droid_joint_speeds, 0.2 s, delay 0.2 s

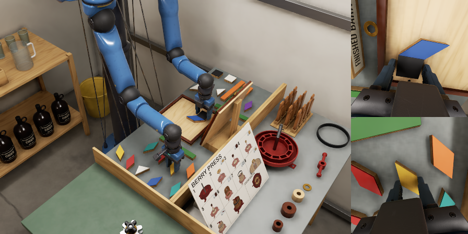R joints 11 20 78 0 -98 -100, 553 -305 27, 0 0 -100, 100 -1 0, 36. L joints -22 8 96 0 -104 -67, 456 63 34, 0 1 -100, -100 0 0, 61. Torso joints 744. Base. Camera 1226 -1112 1349, -46 56 -69, 77 64 0

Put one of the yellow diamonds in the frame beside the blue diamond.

[-0.19, -0.13, 0.47, 0.00, -0.34, -0.09, 0.72, 0.09, -0.05, 0.19, 0.00, -0.14, -0.09, 0.35, 0.000, 0.000, 0.000, 0.00]
